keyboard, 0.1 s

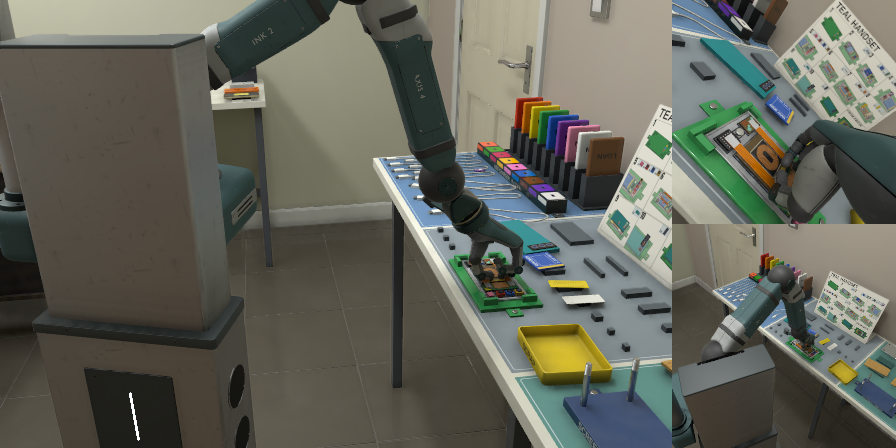R 274 560 1055, 1 100 -3, 98 0 19, 1, tips 18 35 106, 18 58 108, 6 44 74. Base. Camera 573, -1 38 92, 100 3 0

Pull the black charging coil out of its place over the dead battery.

> w4
